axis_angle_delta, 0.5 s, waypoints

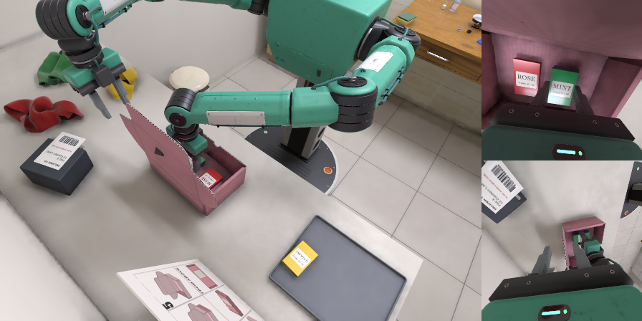R 754 -168 224, -7 21 -97, -100 4 8, 44. L 660 -36 32, 0 0 -100, -5 -100 0, 48. Base. Camera 1008 375 737, -51 -34 -79, -63 78 6

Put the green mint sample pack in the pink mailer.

right position: 0.0 0.0 0.0; rotation: -1.00 0.00 -0.01 0.1
left position: 0.1 0.0 0.0; rotation: 0.93 0.38 -0.02 0.1; gripper: 9.0
base: 0.0 0.0 0.0
